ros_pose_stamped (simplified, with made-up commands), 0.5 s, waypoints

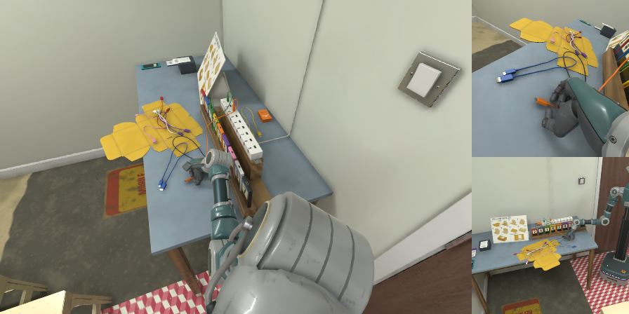R 478 -485 796, 19 26 -95, 81 -59 0, 7, tips 18 31 106, 18 63 108, 6 43 74, -10 41 66, -22 39 59. Base. Head -64 47. Camera 86 -75 1515, 29 -61 -73, -90 -43 0
pose: {position: {x: 0.4781, y: -0.4854, z: 0.7957}, orientation: {x: -0.879, y: -0.447, z: -0.147, w: 0.075}}
gripper: {position: 0.0071}
thumb: {thumb_x: 0.0180, thumb_y: 0.0309, thumb_z: 0.1062}
index: {index_x: 0.0180, index_y: 0.0629, index_z: 0.1077}
middle: {middle_x: 0.0061, middle_y: 0.0430, middle_z: 0.0744}
ring: {ring_x: -0.0098, ring_y: 0.0406, ring_z: 0.0657}
little: {little_x: -0.0216, little_y: 0.0395, little_z: 0.0595}
base: {forward: 0.0000, left: 0.0000, turn_left: 0.000}
head: {pan: -1.123, tilt: 0.820}

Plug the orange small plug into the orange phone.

pose: {position: {x: 0.4779, y: -0.4845, z: 0.7921}, orientation: {x: -0.879, y: -0.446, z: -0.146, w: 0.077}}
gripper: {position: 0.0003}
thumb: {thumb_x: 0.0170, thumb_y: 0.0359, thumb_z: 0.1061}
index: {index_x: 0.0180, index_y: 0.0579, index_z: 0.1077}
middle: {middle_x: 0.0060, middle_y: 0.0432, middle_z: 0.0746}
ring: {ring_x: -0.0098, ring_y: 0.0406, ring_z: 0.0653}
little: {little_x: -0.0215, little_y: 0.0395, little_z: 0.0587}
base: {forward: 0.0000, left: 0.0001, turn_left: 0.000}
